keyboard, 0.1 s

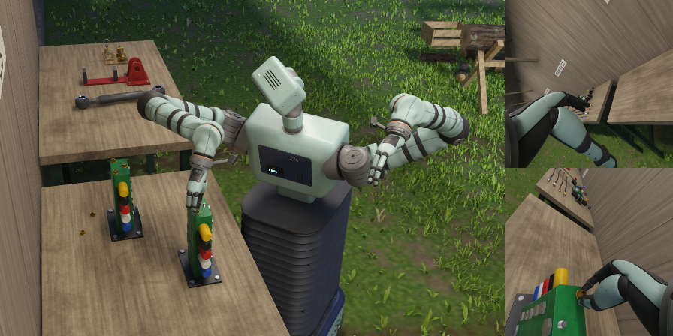R -116 922 1335, -2 100 0, -35 -1 -94, 1, tips 11 30 105, 15 49 105, 5 38 59. L 346 758 1261, -15 94 -29, 43 33 84, 81, tips 13 11 103, 20 -88 105, 5 -90 105. Base. Camera 1157, 2 51 86, 100 -4 0

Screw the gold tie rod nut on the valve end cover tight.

R> x1 thumb -1 -6 1 index -1 6 2
